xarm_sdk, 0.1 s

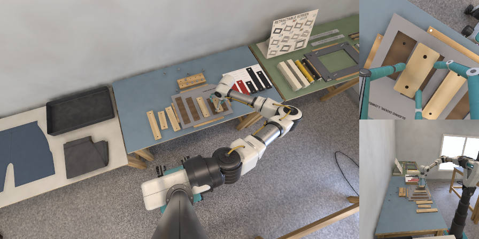R 458 -456 54, 0 0 -100, -2 100 0, 69, tips 0 -39 201, 37 20 200, -37 20 200. Base. Camera 28 -28 1138, 34 -10 -93, -30 -95 0
arm.set_servo_cartesian([458.1, -456.5, 53.8, 180.0, -0.2, -179.1])
arm.set_gripper_position(334)
arm.move_thumb(0.0, -38.9, 200.7)
arm.move_index(37.0, 19.5, 199.7)
arm.move_middle(-36.7, 19.6, 199.8)
base.move(0.0, 0.0, 0.0)

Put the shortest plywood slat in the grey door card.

arm.set_servo_cartesian([459.8, -507.2, 40.0, 180.3, -0.1, -179.1])
arm.set_gripper_position(262)
arm.move_thumb(0.0, -31.0, 199.5)
arm.move_index(34.3, 13.8, 198.7)
arm.move_middle(-32.6, 12.5, 198.9)
base.move(0.0, 0.1, 0.0)
